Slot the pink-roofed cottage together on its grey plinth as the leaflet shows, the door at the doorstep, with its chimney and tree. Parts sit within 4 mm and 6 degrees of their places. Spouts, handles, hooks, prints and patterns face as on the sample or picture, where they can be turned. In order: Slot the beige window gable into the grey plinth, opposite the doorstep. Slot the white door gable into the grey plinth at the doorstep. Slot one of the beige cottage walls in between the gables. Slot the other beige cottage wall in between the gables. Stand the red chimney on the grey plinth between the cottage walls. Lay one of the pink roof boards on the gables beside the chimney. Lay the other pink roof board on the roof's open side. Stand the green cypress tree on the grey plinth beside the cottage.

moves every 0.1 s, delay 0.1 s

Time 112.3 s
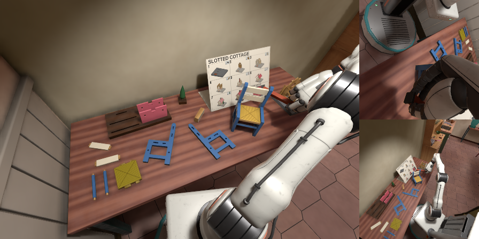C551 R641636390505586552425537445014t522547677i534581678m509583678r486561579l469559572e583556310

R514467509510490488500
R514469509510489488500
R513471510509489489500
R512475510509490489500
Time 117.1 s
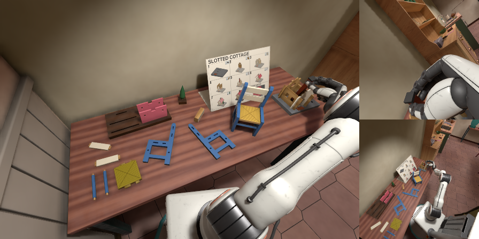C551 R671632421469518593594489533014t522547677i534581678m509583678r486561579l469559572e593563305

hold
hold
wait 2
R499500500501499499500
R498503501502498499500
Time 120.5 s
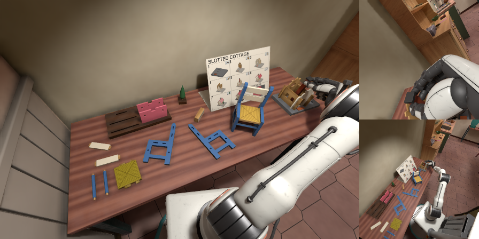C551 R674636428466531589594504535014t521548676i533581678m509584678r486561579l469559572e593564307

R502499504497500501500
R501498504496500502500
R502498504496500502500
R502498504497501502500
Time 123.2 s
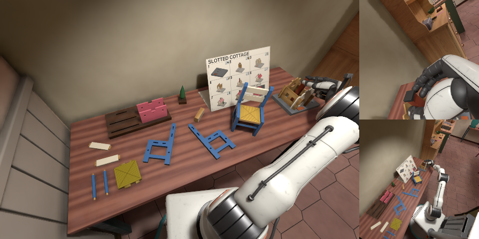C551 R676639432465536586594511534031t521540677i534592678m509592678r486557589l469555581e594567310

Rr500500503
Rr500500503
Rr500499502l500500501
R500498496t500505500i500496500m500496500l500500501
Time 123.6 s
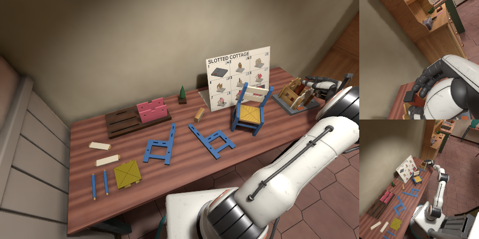C551 R676639432465536587594511534030t521541677i534592678m509592678r486558593l470555584e594567310

R503494487t501507498i499495499m500497499
R503489478499501498500t500501500i500497500m500499500
R495482472497502495500t500504499i500497499m500498499
R481478472495502491500t501513497i499493498m500493498r500501497l501501497
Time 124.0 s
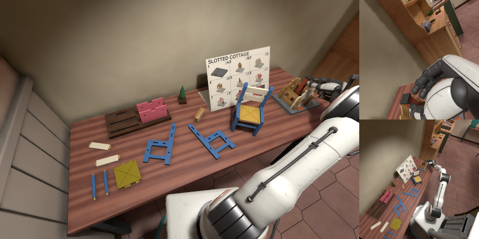C551 R676634422469540586595507531021t522546676i534587678m509589677r486557593l469555584e592561305

R468473472493502488500t500501501i500499500m500498501r500500501l501500500
R459472475492501486500t500504499i500497500m500498500r500500499l501500499
R454472480492499487500t499492502i501504501m500503501r500500502l500500502
R452473486493497488500
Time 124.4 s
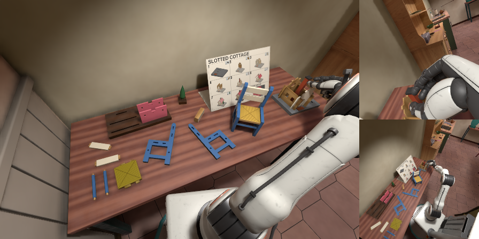C551 R660623412480554582595491529016t522549676i534585678m509587677r486557593l470555584e574544295

R451473489494495489500
R450474493495493490500
R449475496495492491500
R449477498496491492500
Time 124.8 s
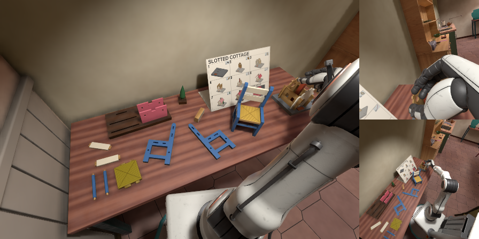C551 R639612409482562576590479538021t521546676i534587678m509588677r486557594l470556585e556535285

R449478501497490493500
R448479503497489493500
R448480505498489494500
R448482506498488495500
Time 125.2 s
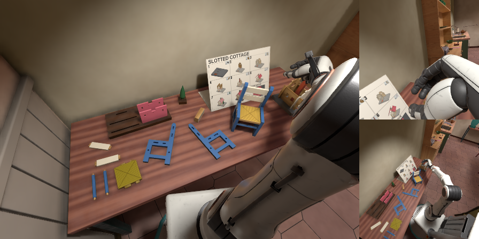C551 R620605409479566572583473549021t521545676i534587678m509588677r486557594l470556585e544532276

R448483507498488495500
R448484509499487495500
R447486510499486496500
R448488510499486497500
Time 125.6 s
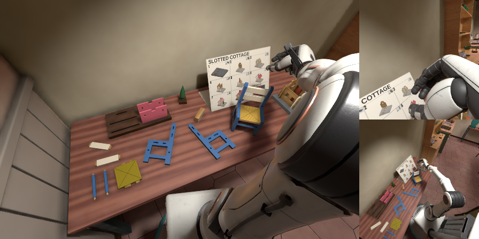C551 R595598413471570565569468565021t521545676i534587678m509588677r486557594l470556585e538531269

R448489510500486498500
R448491511500486498500
R448494511500485499500
R448495511500485499500
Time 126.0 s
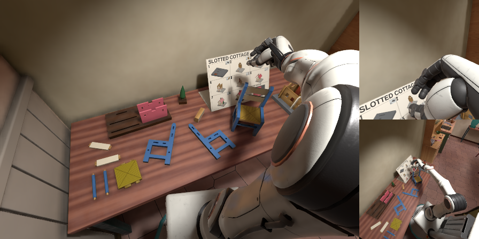C551 R572595417461571558554466577021t521545676i534587678m509588677r486557594l470556585e536531267

R448498511499485500500
R447501511499484501500
R448504510499484501500
R448507510499484502500
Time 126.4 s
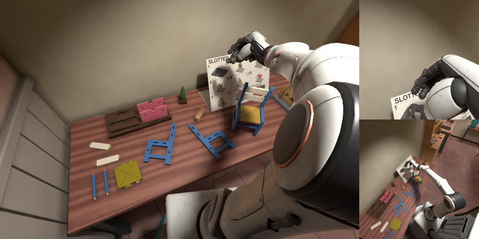C551 R550596421450572547535467588021t521545676i534587678m509588677r486557594l470556585e538531269

R449511508499484503500
R450516507498484503500
R451519505498484504500
R452523503497484505500
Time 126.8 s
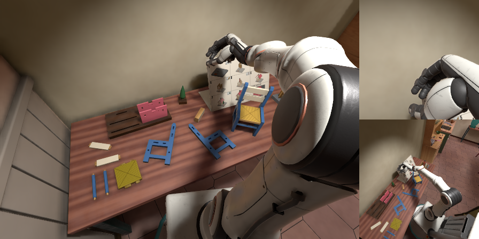C551 R527603423437571531515472595021t521545676i534587678m509588677r486557594l470556585e540531278

R455527501496484505500
R458532499495484505500
R461536496494485506500
R465538494493485506500
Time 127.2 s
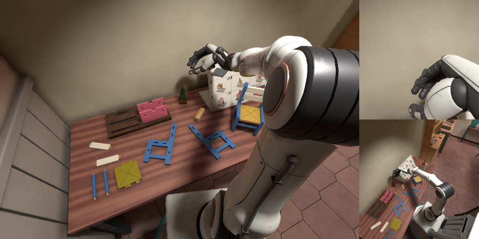C551 R509617421428568510495480598021t521545676i534587678m509588677r486557594l470556585e542534291

R468542491493485506500
R472543490492486507500
R475546487490486507500
R479544486490486506500
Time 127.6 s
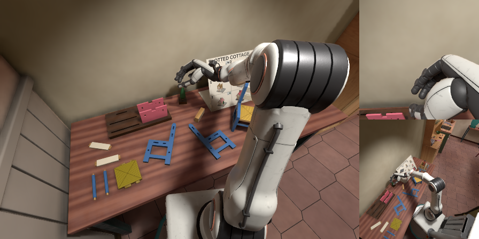C551 R497636415422561485475492596021t521545676i534587678m509588677r486557594l470556585e544541309

R482541486491487506500
R486535488492490505500
R490527491494493504500
R494516494496495503500
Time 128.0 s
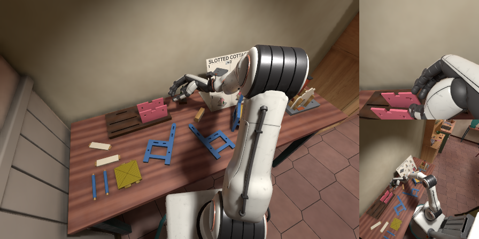C551 R492648410422554469463499593021t521545676i534587678m509588677r486557594l470556585e546550322

R497507496
hold
hold
hold
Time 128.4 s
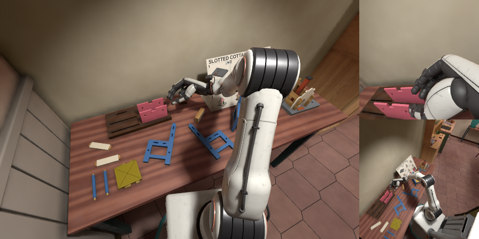C551 R491650409422553467461500592021t521545676i534587678m509588677r486557594l470556585e546552324

hold
hold
R501499500
R502499500
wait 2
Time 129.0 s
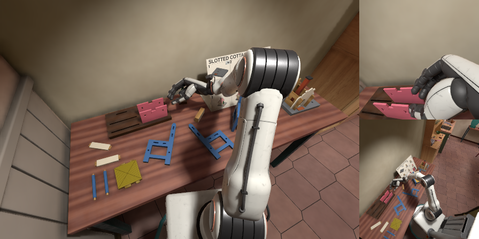C551 R492650409422553467461500592021t521545676i534587678m509588677r486557594l470556585e546552324

hold
R496504495
R491510491
R486514490
R485515491
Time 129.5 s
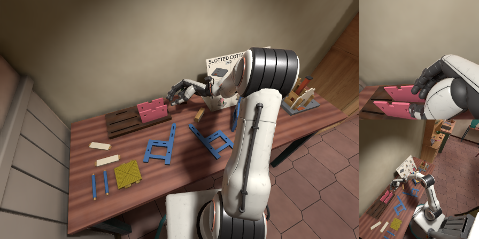C551 R489653407422553467461500592021t521545676i534587678m509588677r486557594l470556585e545552325

R487513493
R490510494
R494505496
hold
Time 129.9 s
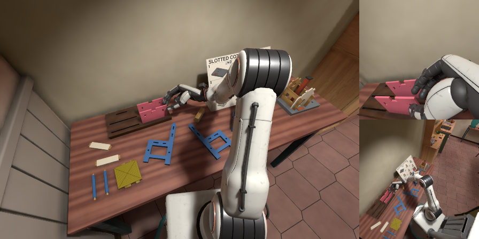C551 R484659404422553467461500592021t521545676i534587678m509588677r486557594l470556585e543553326

hold
hold
Rt500505500i500496500m500496500
hold
Rt500505500i500495500m500496500
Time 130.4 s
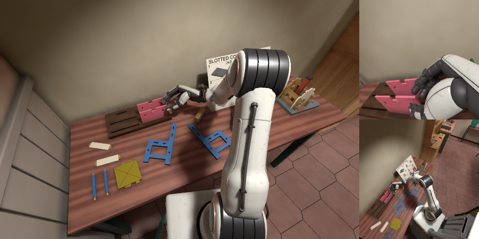C551 R484659404422553467461500592017t521548677i534586678m509586678r486557594l470556585e543553326

Rt500504500i500495500m500496500
Rt500504500i500495500m500496500
Rt500504500i500495500m500496500
Rt500504500i500495500m500496500
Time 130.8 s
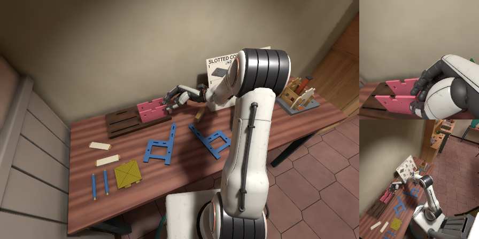C551 R484659404422553467461500592006t521553677i534579678m509581678r486557594l470556585e543553326

Rt500499500i500499500m500496500
Rt500499500m500496501
Rt500502499i499498499m500501500
Rt500509498i499495499m500499499r500500499l500500499
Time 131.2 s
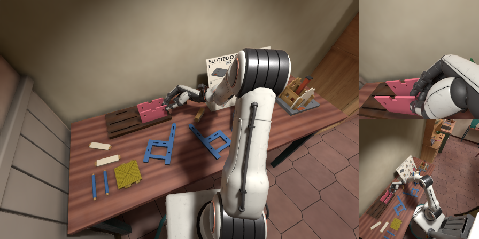C551 R484659404422553467461500592005t522552677i534578678m509577679r486557594l470556585e543553326

Rt501515496i498493498m500496497r500500496l501500496
Rt501518494i498491497m499493496
Rr500500496l501501496
R500497499i498490497m499493497r500500496l501501496
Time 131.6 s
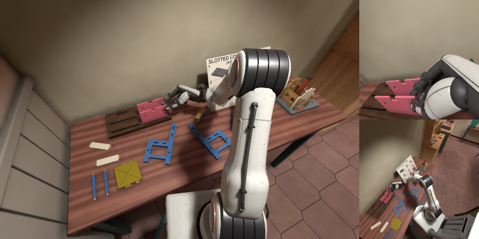C551 R484659404422553467461500592001t521555676i534577678m509577677r486557590l470556581e543553326

R500491499m500494498r500500496
R501485499r500501496l500501497
R501481499i498491496r499501496l500501497
R501479500
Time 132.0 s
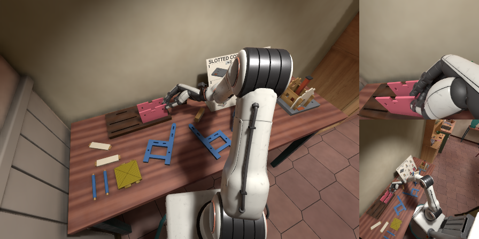C551 R484655404422553467461500592000t521555677i534576679m509576677r486558586l470557577e543550323

R500480500r499501496l500501497
R500485499
R500492499
Rt502515495r500502498l500501498
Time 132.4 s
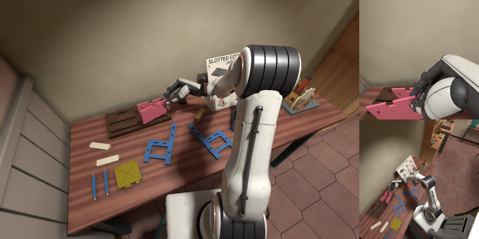C551 R484648404422553467461500592000t521556676i534576678m509577678r486558581l469558574e542548320

hold
hold
R506491500502503500500
R512481503505506499500
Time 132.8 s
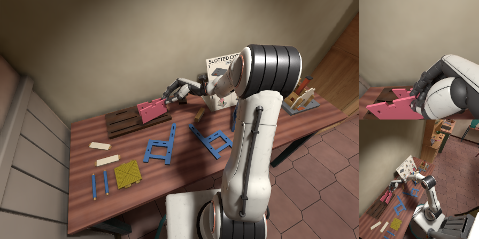C551 R484647404421553469462499593000t521556676i534576678m509577678r486560580l469559572e543547319

R519470505507509498500
R523463507509511498500
R527459508510513498500
R530458508509514498500
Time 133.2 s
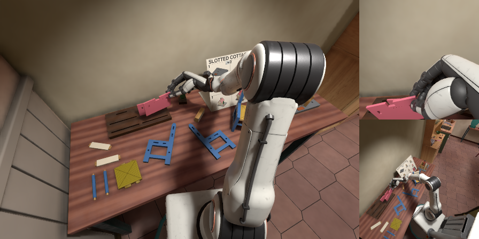C551 R492634409420558486476489596000t521556676i534576678m509577678r486560580l469559572e543539305

R533459506509513498500
R535461506509513497500
R537464505508514497500
R539465504507514498500
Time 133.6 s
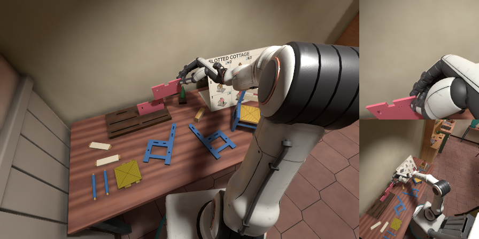C551 R507617413421561511495477597000t521556676i534576678m509577678r486560580l469559572e542533289

R541467503507513498500
R542470503507513497500
R543473503506514497500
R546473502506514497500
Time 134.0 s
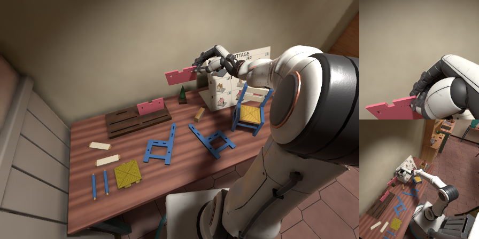C551 R528602417429561535517466592000t521556676i534576678m509577678r486560580l469559572e540531277

R546476501505513497500
R547479501505514497500t503515496i498491497r500501499
R548481500505514498500
R548484499504513498500
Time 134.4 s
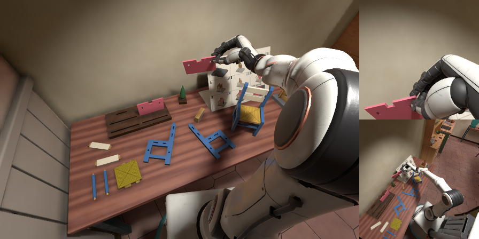C551 R546594418439561551531459586000t521556676i534576678m509577677r486561579l469559572e539531271

R550486499504514497500
R550488499504514497500
R551489498504514497500i497489496
R550491498504513498500
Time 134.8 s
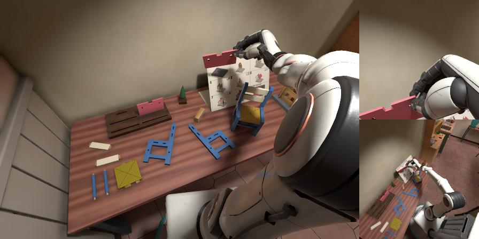C551 R569588419453559565546453575000t521557676i534577678m509577677r486561579l469559572e538531269

R550493498504513498500
R551496498503513498500
R552498498503513498500
R552500497503512498500
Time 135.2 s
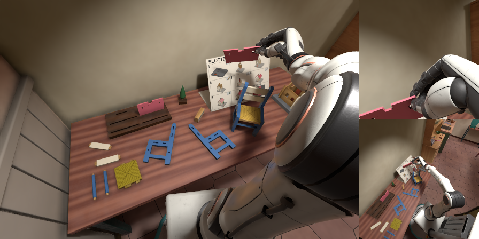C551 R592585418468557576557448563000t521557677i534576678m509577677r486561579l469559572e540531272

R552502497503512498500
R551503497503512498500
R551505497504512498500
R551508497504511498500
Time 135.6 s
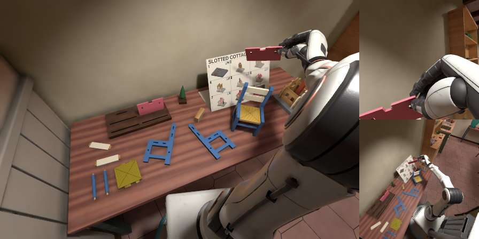C551 R615586418482554582565444551000t521557677i534576678m509577677r486561579l469559572e545532277

R551510497503511498500
R551512497503511498500
R550513498504510498500t504514495
R550516498504510499500
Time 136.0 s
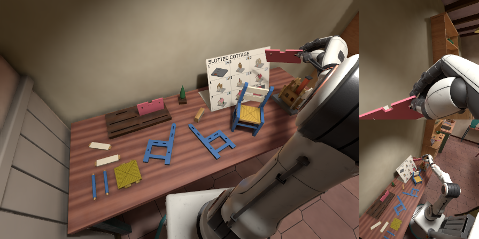C551 R638590417496550586571440538000t521557677i534576678m509577677r486561579l469559572e555534285

R549518497504510499500
R548520497504509498500
R547523498505508498500
R546526499505508498500
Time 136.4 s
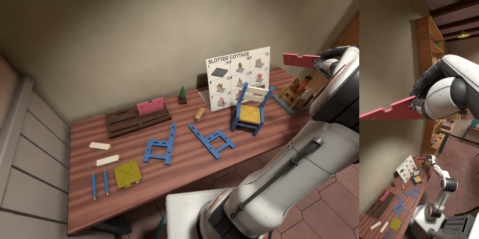C551 R662599416509545589574437524000t521557676i534576678m509577677r486561579l469559572e567540293

R544529499505508499500
R543531500506507499500
R540534501507507498500
R538538501507506498500
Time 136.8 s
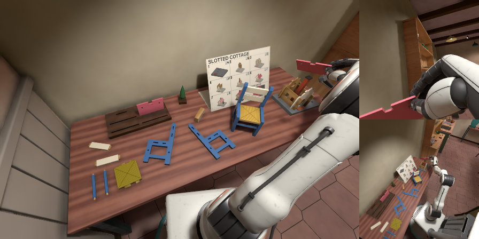C551 R679610416517539591574435514000t521557676i534576678m509577677r486561579l469559572e582551302

R534541502508505499500
R529542503508504499500
R515541504506502498500
R500537504504500498500
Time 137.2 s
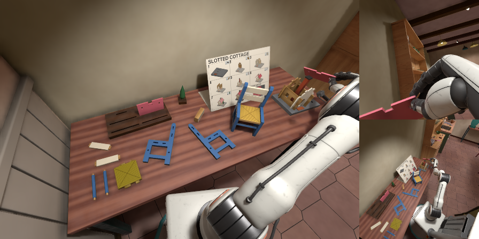C551 R694629417523528593573432502000t521557676i534576678m509577677r486561579l469559572e595568310

R488526503502499499500
R485517502500499500500
R490507501
hold
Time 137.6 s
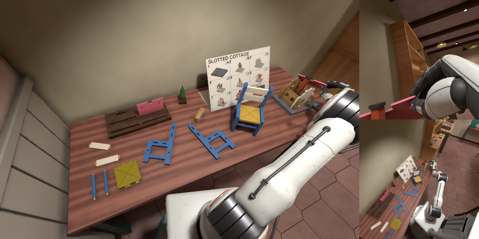C551 R689638418523527594573431502000t521557676i534576678m509576677r486561579l469559572e597572312

Rt505513495i497488495m500495498
R499499499
hold
hold
